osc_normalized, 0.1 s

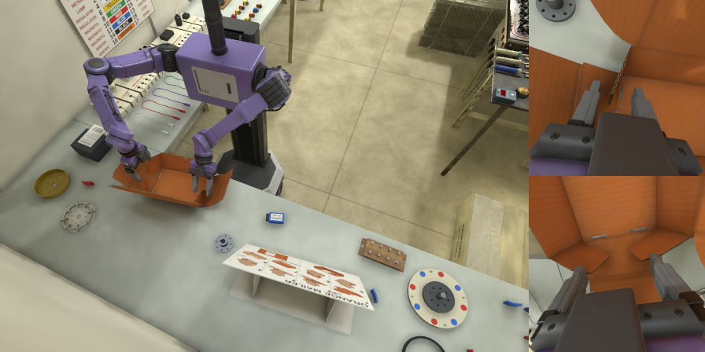R 528 -171 95, -3 0 -100, 99 13 -3, 94. L 529 93 68, 59 5 -81, 8 -100 0, 47. Base. Camera 967 559 1105, -48 -21 -85, -35 94 -3

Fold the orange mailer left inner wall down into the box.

[-0.005, 0.025, 0.000, -0.003, 0.012, 0.000, -0.87, -0.014, 0.017, 0.063, -0.036, 0.080, -0.001, -0.01, 0.000, 0.000, 0.000]
